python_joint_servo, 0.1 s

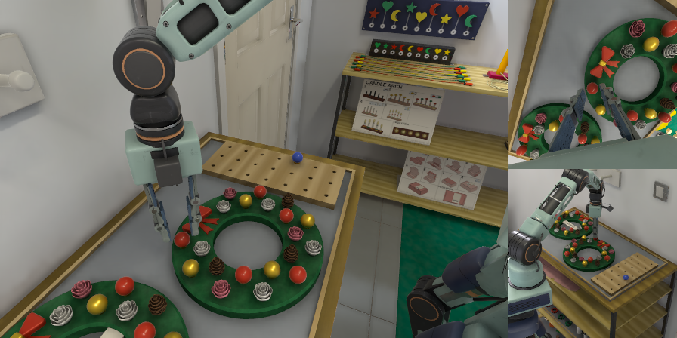R joints -29 58 20 69 -21 56 82, 505 404 84, 0 0 -100, -50 -87 0, 35. Torso joints 423. Base. Camera 173 592 471, 53 -61 -59, -75 -66 1
arm.servo_j([-0.508, 1.011, 0.356, 1.211, -0.365, 0.977, 1.431])
arm.gripper.move(0.035)
torso.move(0.423)
base.move(0.000, 0.000, 0.000)

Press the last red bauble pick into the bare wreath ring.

arm.servo_j([-0.491, 0.952, 0.388, 1.213, -0.365, 1.043, 1.432])
torso.move(0.424)
